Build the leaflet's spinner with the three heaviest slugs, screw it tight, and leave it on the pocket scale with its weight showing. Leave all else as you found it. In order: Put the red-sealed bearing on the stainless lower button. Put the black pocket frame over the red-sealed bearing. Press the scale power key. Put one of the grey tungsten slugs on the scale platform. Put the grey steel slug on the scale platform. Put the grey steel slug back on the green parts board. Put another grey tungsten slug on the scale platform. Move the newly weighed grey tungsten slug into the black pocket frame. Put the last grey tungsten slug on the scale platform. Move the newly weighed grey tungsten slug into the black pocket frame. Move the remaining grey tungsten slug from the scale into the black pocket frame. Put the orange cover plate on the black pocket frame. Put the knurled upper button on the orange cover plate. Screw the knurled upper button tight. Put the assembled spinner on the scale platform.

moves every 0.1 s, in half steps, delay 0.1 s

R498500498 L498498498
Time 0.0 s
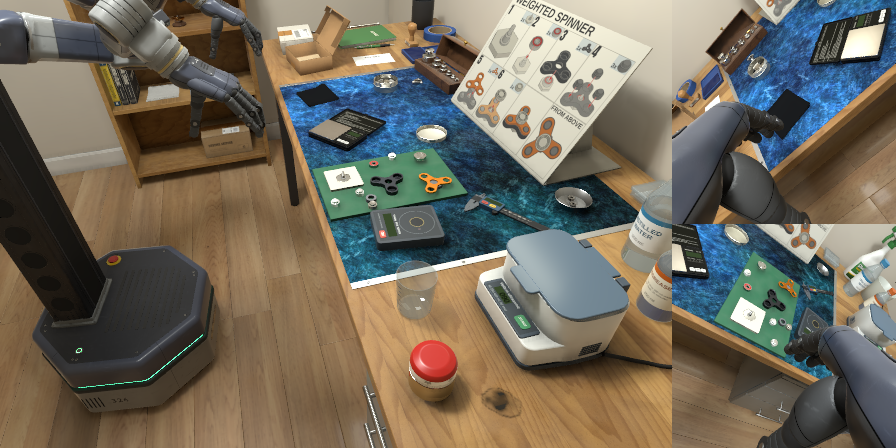C540 R446602438500600500600500509096t515488623i521606624m504606625r487607622l472604602e390582494 L430609552500600500400500491096t515512623i521394624m504394625r487393622l472396602e360602598

B502498500
B506491500
B512482500
B518474500
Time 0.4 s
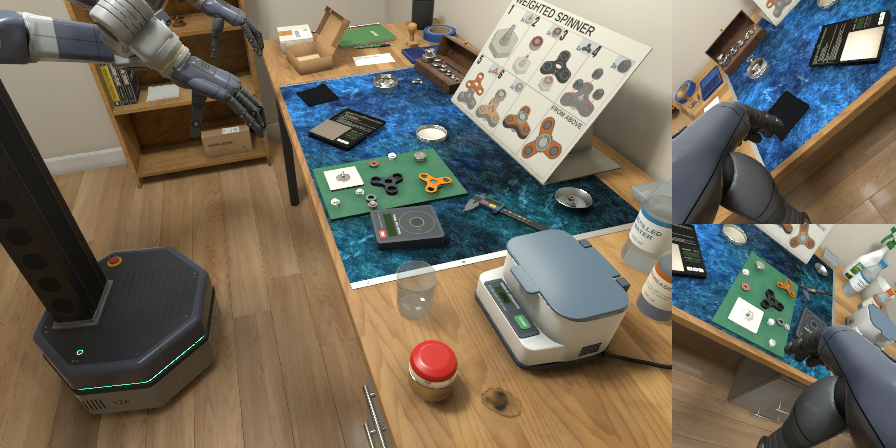C540 R449602436500600499600500509096t515488623i521606624m504606625r487607622l472604602e393582490 L433609549500600499400500491096t515512623i521394624m504394625r487393622l472396602e364602594

B524467499
B528460499
B532455500
B535451500
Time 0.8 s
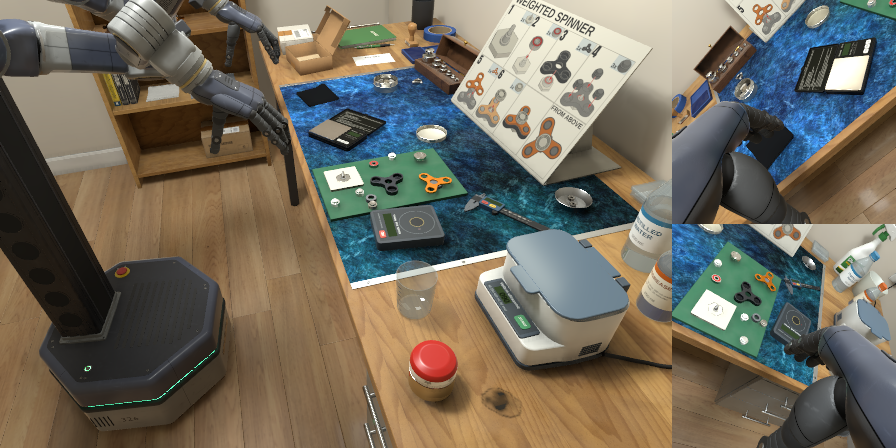C540 R463602419500600500600500509096t515488623i521606624m504606625r487607622l472604602e407582474 L447609533500600500400500491096t515512623i521394624m504394625r487393622l472396602e378602578

R498498498 B537448499
B537446499
B537446499
B536448499
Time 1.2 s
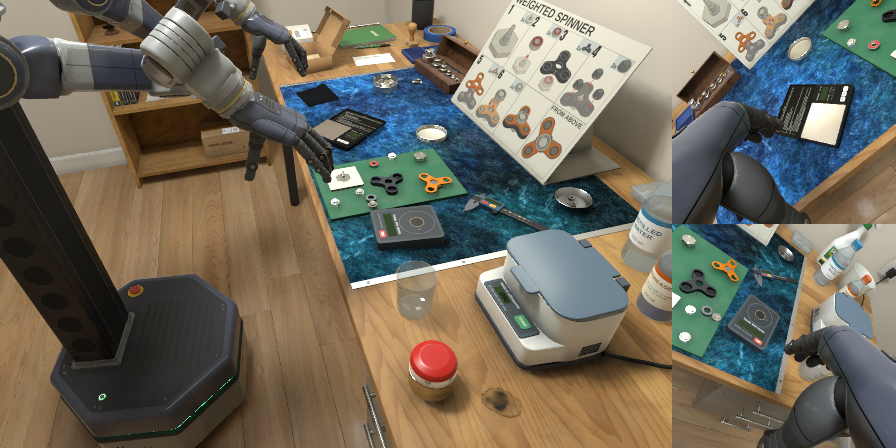C540 R482602396500600500600500509096t515488623i521606624m504606625r487607622l472604602e425582452 L466609510500600500400500492096t515512623i521394624m504394625r487393622l472396602e396602556

B535451500
B532455500
B528461500
B523468499
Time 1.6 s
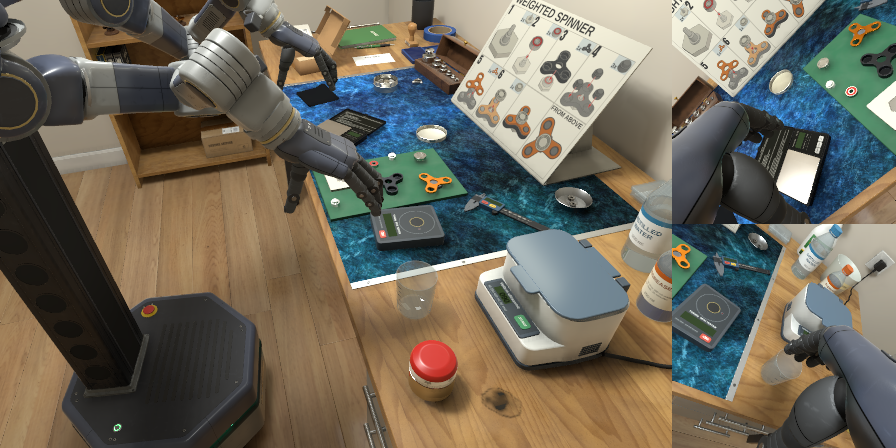C540 R498603377499600500600501509096t515488623i521606624m504606625r487607622l472604602e441582433 L482609491499600500400499492096t515512623i521394624m504394625r487393622l472396602e412602537

B518475499
B512483500
B506491500
hold
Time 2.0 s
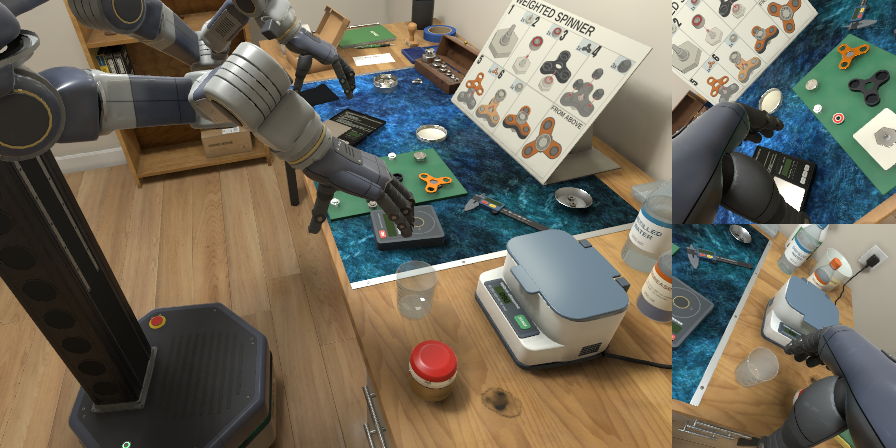C540 R504603369499600500600501509096t515488623i521606624m504606625r487607622l472604602e448582425 L489609483499600500400500492096t515512623i521394624m504394625r487393622l472396602e419602530

hold
hold
hold
hold
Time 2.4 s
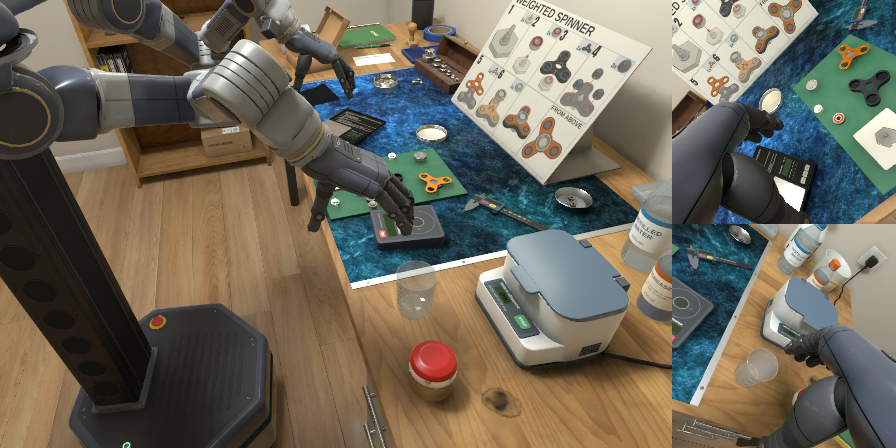C540 R503602370500600500600500509096t515488623i521606624m504606625r487607622l472604602e448582425 L488609484500600500400500492096t515512623i521394624m504394625r487393622l472396602e419602530

hold
hold
hold
Lt501500500i500499500
Lt520488503i501493497m500496500r500499500
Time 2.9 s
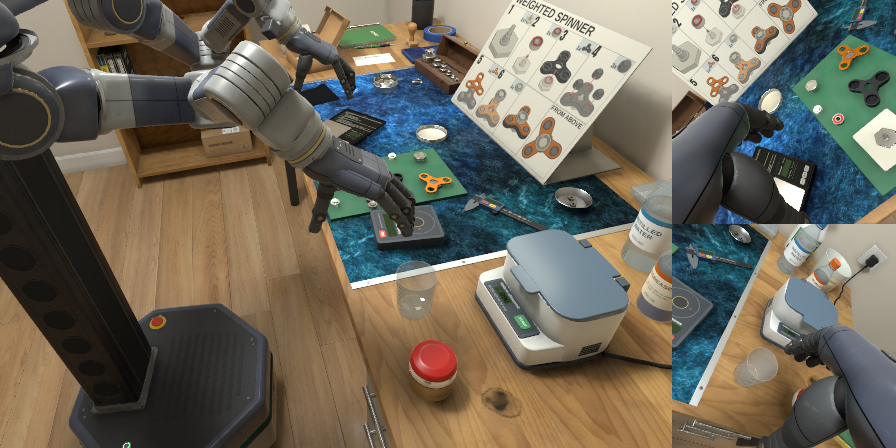C540 R504602370500600500600500508096t515488623i521606624m504606625r487607622l472604602e448582425 L488609484500600500400500492096t515512623i521394624m504394625r487393622l472396602e419602530

Lt550458495i502483492m500486497r499491497l499498499
Lt558429477i504469479m500466488r498484494l495492495
Lt532413458i504471478m500467485r496471483l491486489
Lt492424457i503481484m500473483l491486486
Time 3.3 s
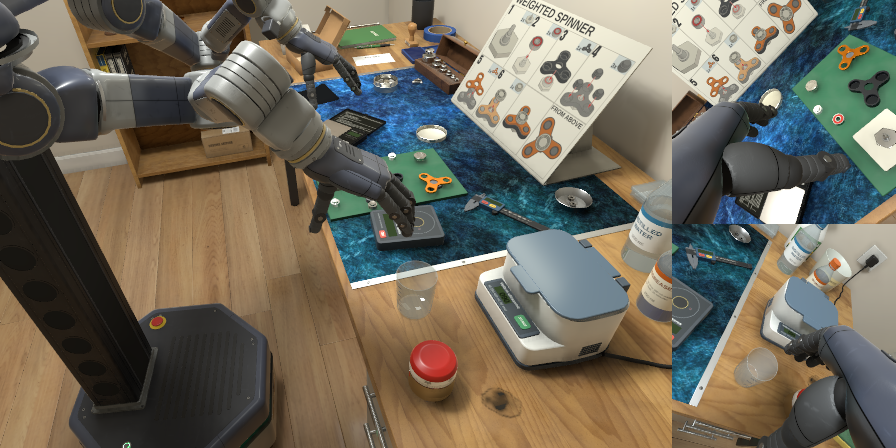C540 R504602370500600500600500508096t515488623i521606624m504606625r487607622l472604602e448582425 L488609484500600500400500492063t579443602i524368609m504362615r485374614l467388597e419602530

Li502491491m500487489r498486489l494491490
Lt483481489i501497496m501492492r499495495l497496495
Lt495499501i496510509m500506505r499500500
Lt496514510i491540524m499545521r500523514l499508506
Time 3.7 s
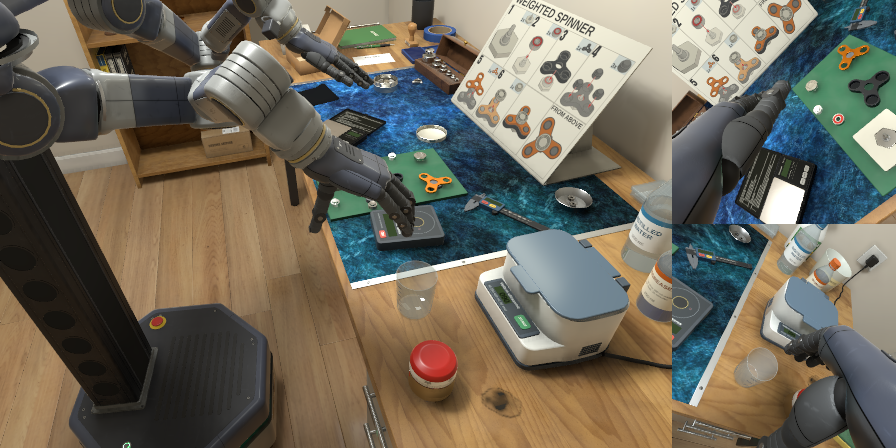C540 R504602370500600500600500508096t515488623i521606624m504606625r487607622l472604602e448582425 L488609484500600500400500492027t559399576i525364606m504350605r483360603l461381590e419602530

Lt489529513i491570523m500591506r504574512l506544514
Lt477540506i496572511m502592466r507593475l514573492
Lt470542495i500546500m503556451r506567449l514565463
Lm502517466r503524454l517528456
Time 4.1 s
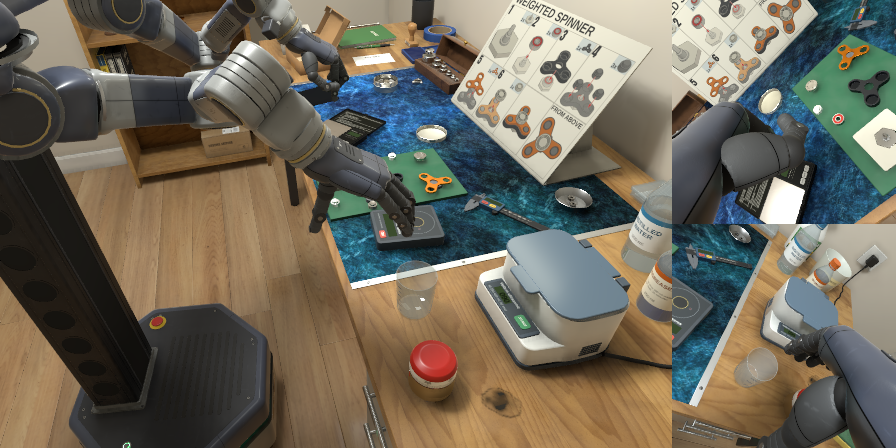C540 R504602370500600500600500508096t515488623i521606624m504606625r487607622l472604602e448582425 L488609484500600500400500492000t536439586i517443627m506454587r489457586l473457585e419602530

Lt487517497i500506498
Lt494504497i500503499m500501496l501500493
R495500495 L500504500t497503498i500504499m500500498l500500498
R481500478500504500500 L509520505i501504499
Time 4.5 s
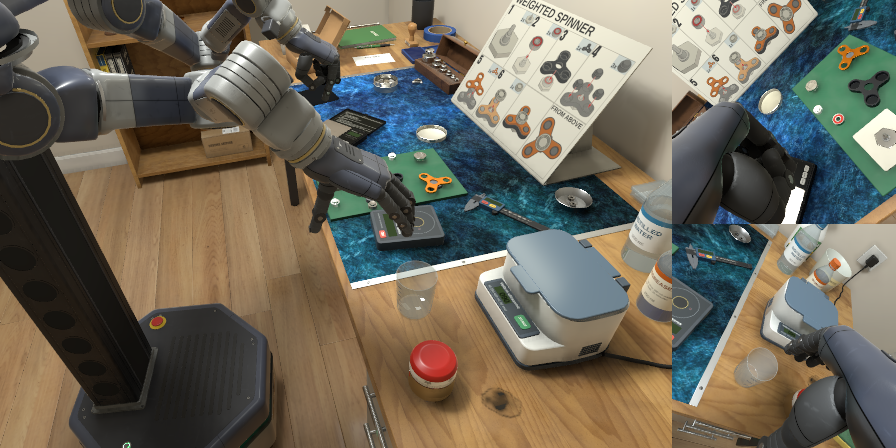C540 R503602369500600500600500509096t515488623i521606624m504606625r487607622l472604602e448582425 L489610484500600500400500492000t522454581i517449625m506457575r490460567l478461561e419602530

R466500458500508500500 L517538510i500503499
R451498440500510500500 L525556517
R444498429500510500500 L531570522
R439500426500512500500e544474468 L533574522e474522487
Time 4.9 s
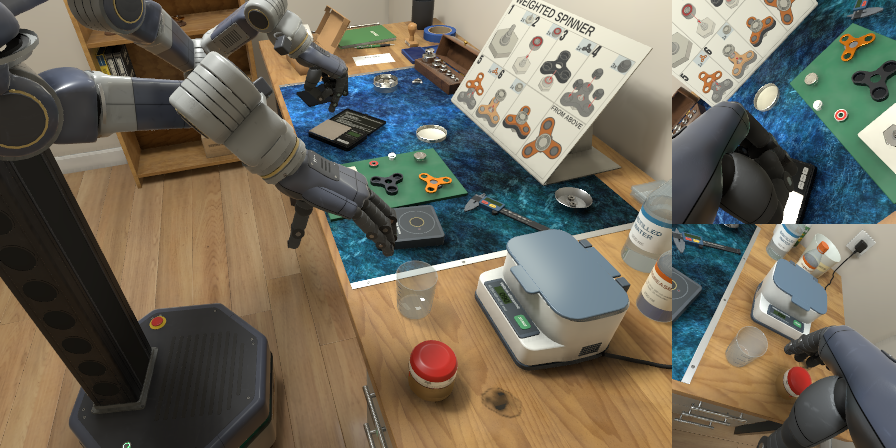C540 R494602357500600500600500502096t515488623i521606624m504606625r487607622l472604602e453583420 L494622487499600500400499492000t521456581i517452624m506456574r490460567l477461560e413608527

R437500424500514500500e551438473 L531566520e481516491
R437498424500514500500e556420464 L522552515e486512490
R437500424500512500500e558414450 L514534510
R437500424500512502500e555412434 L506516503
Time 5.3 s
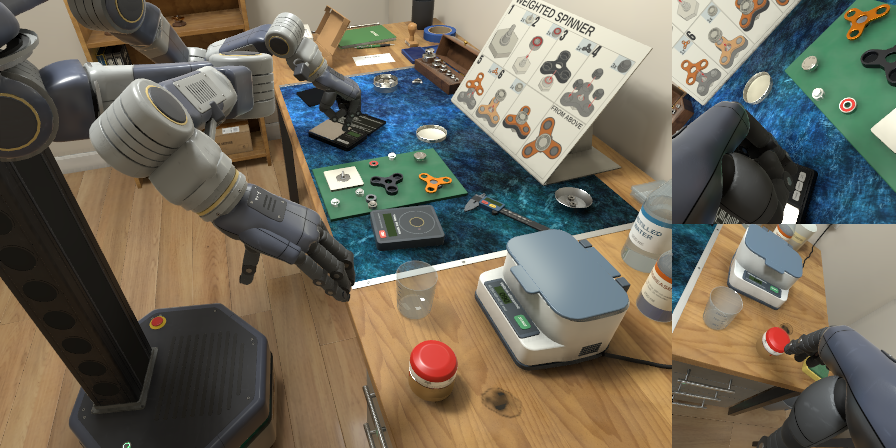C540 R480602341501600500600499491096t515488623i521606624m504606625r487607622l472604602e466567411 L500634491499600500400499492000t521456581i517452624m506456574r490460567l477461560e410610525

R435500424500512502500e552426420
R435500424498512500500e542434407
R437498424498512500500e532436399
R439498426500514500500e522440394
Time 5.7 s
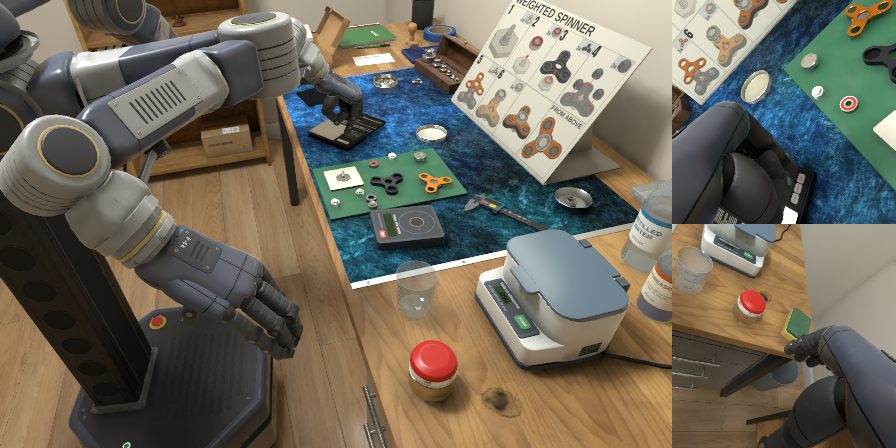C540 R466602324500600500598500482096t515488623i521606624m504606625r487607622l472604602e475551390 L500634491500600500400500492000t521456581i517452624m506456574r490460567l477461560e409611525

R442500429500512500500e512446399
R452500442500510502500e503464417 L498498500
R462498457500508502500
R479498477
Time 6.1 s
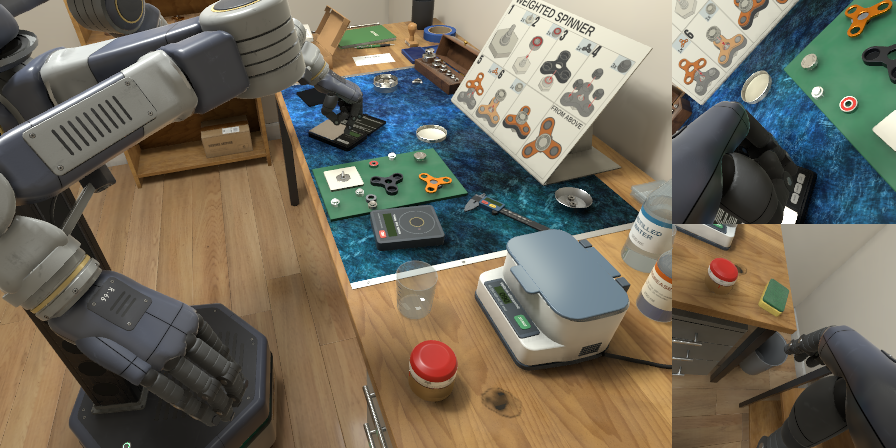C540 R456602311500600501597500474096t515488623i521606624m504606625r487607622l472604602e477543370 L500634491500600500400500492000t521456581i517452624m506456574r490460567l477461560e409611525

hold
hold
hold
hold
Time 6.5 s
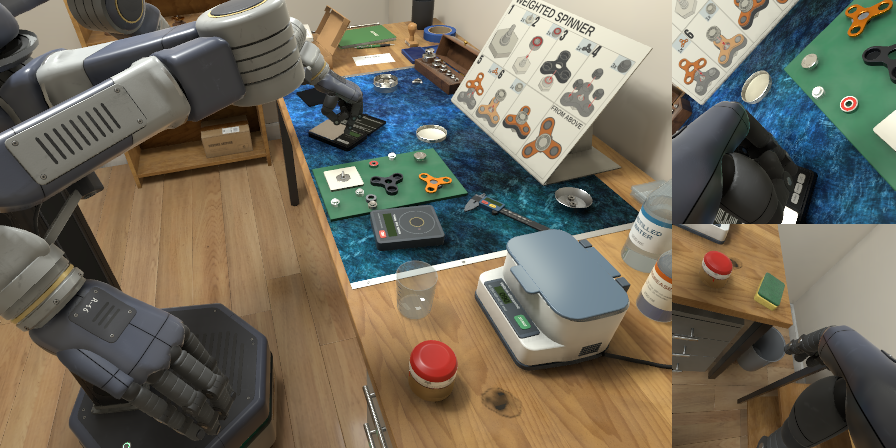C540 R455602311500600500597500474096t515488623i521606624m504606625r487607622l472604602e477543369 L500634491500600500400500492000t521456581i517452624m506456574r490460567l477461560e410611525

hold
hold
R496498499 L498498500
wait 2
L498500500
L497514505
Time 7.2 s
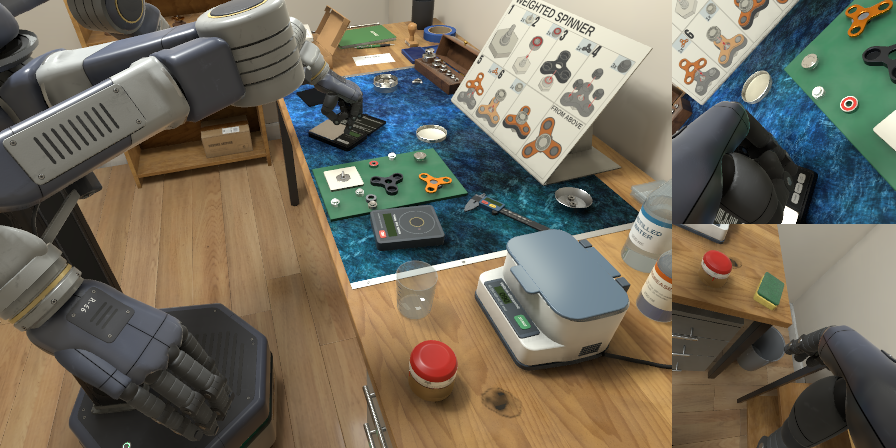C540 R455602310500600500597500474096t515488623i521606624m504606625r487607622l472604602e477543369 L500634491500600500400500492000t521456581i517452624m506456574r490460567l477461560e409611525

L497526508
L497526508
L498518502
L498512500
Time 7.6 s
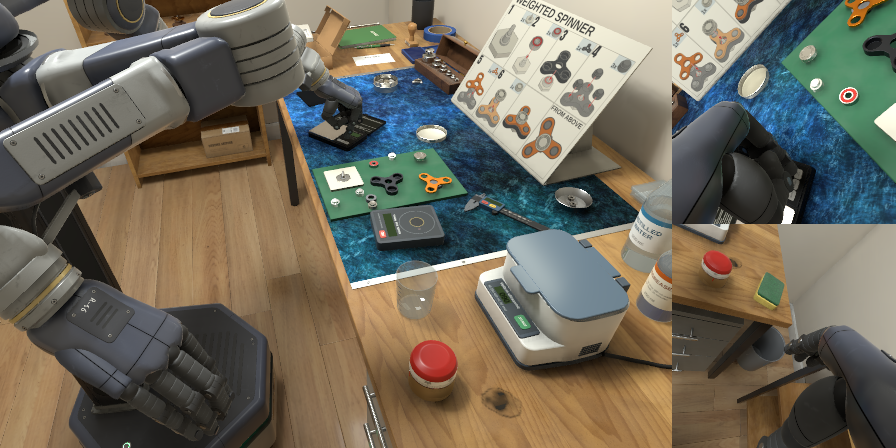C540 R455602310500600500597500474096t515488623i521606624m504606625r487607622l472604602e477543369 L500639493500600500400500492000t521456581i517452624m506456574r490460567l477461560e407613523

L498510500
L498506500
hold
Li500499500
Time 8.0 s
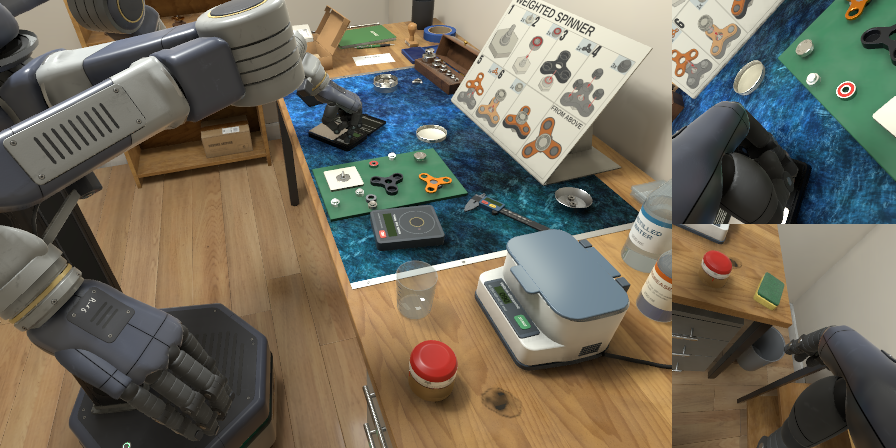C540 R455602310500600500597500474096t515488623i521606624m504606625r487607622l472604602e477543369 L500641493500600500400500492000t521456581i517452624m506456574r490460567l477461560e406613523

hold
L498498500i500498501
L498486500i499497501
L498470500i500499501
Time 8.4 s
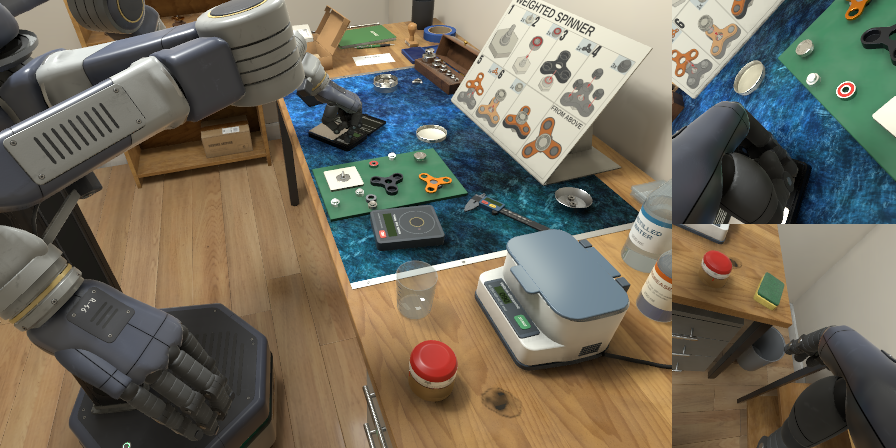C540 R455602310500600500597500474096t515488623i521606624m504606625r487607622l472604602e477543369 L500640493500600500400500492000t521456581i517449625m506456574r490460567l477461560e406613523

L498456500i500503499
L498448498e525476519
L500452498e523474519
L500462500
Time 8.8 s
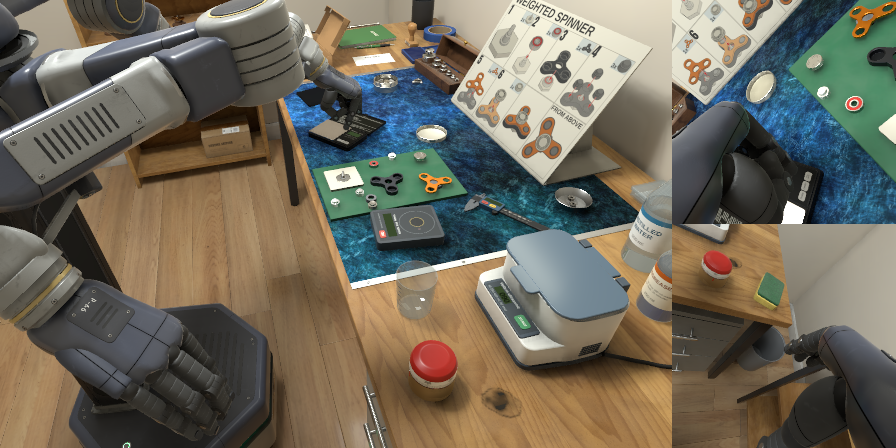C540 R455602310500600500597500474096t515488623i521606624m504606625r487607622l472604602e477543369 L500630493500600500400500492000t521456581i517452625m506456574r490460567l477461560e411609527

R498500500 L498480500
hold
L498498500
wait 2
Lt499500507i499491502
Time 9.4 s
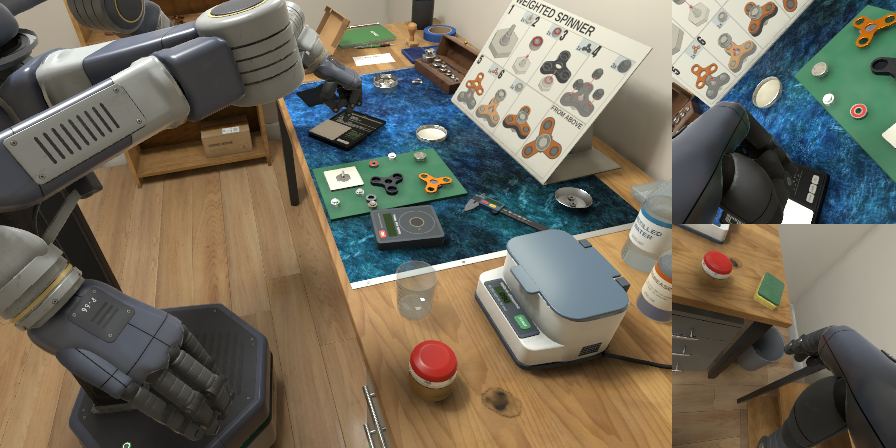C540 R455602310500600500597500474096t515488623i521606624m504606625r487607622l472604602e477543369 L500627493500600500400500492000t521456581i517452625m506456574r490460567l477461560e412608527

Lt498508529i498478504
Lt496532542i498458502l501500500
Lt495550533i499453497
Lt496544514
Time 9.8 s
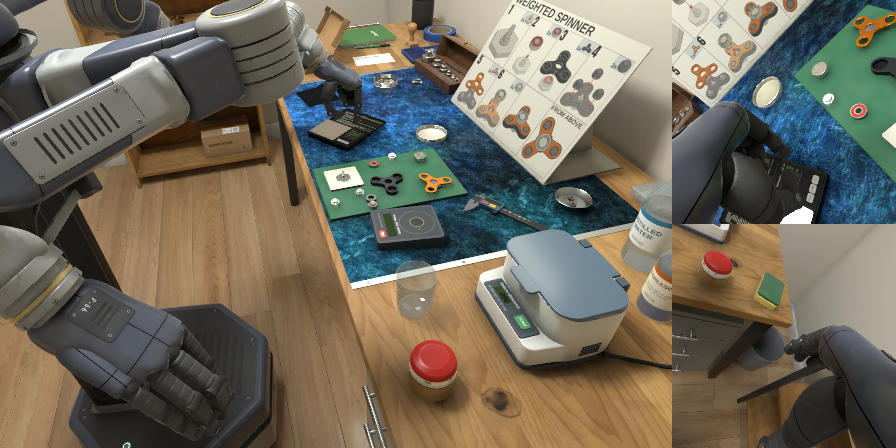C540 R455602310500600500597500474096t515488623i521606624m504606625r487607622l472604602e477543369 L500627493500600500400500492036t517485623i515411628m506456574r490460567l478461560e412608527

Li500483496
Lt499511498
hold
L500500498t500495500i500504501
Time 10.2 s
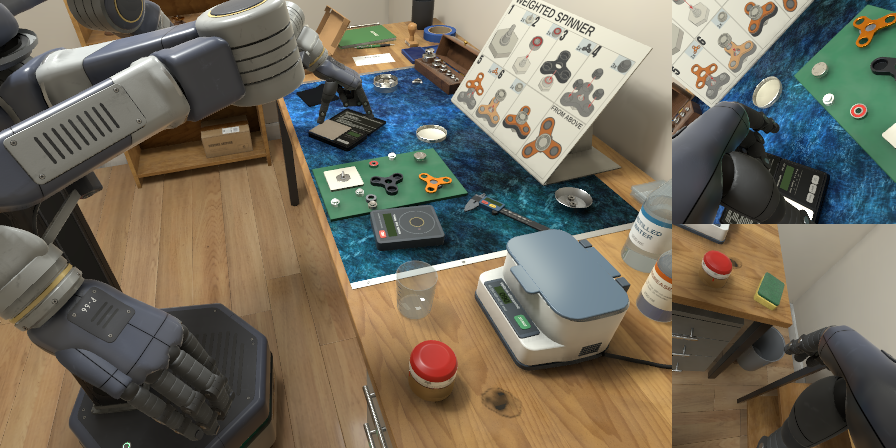C540 R455602310500600500597500474096t515488623i521606624m504606625r487607622l472604602e477543369 L500627493500600500400500492071t515511623i515394624m506456574r490460566l478461560e412608527

L508508483500506500500t500488501i500512502
L519518465500512500500t500487500i500511501
L533530449500518500500t500489496i500513495
L542536436500522500500t500489489i500512489
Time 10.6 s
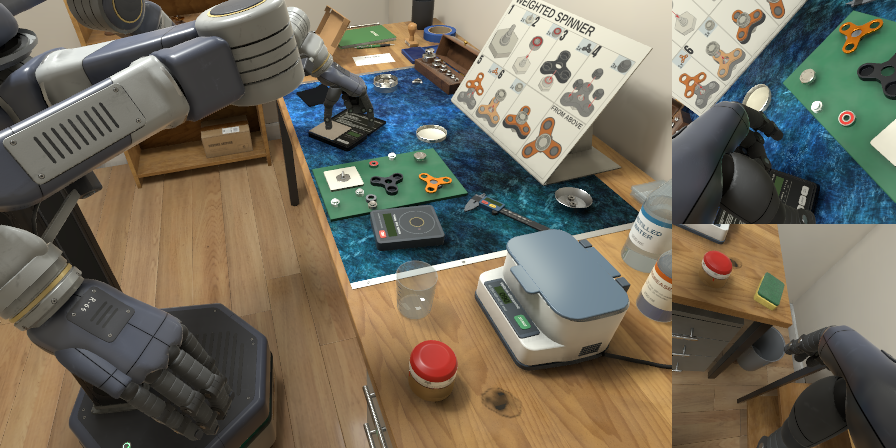C540 R455602310500600500597500474096t515488623i521606624m504606625r487607622l472604602e477543369 L505632486499600500400499500049t515496623i515409624m506456574r490460566l478461560e416608525

L543538431500522498500t501488483i501513483
L540534436500520498500t501490487i501511488e546494482
L532526451500516498500t501488493i501510494e539492487
L522518467500512498500t500494499i500500501e525494489
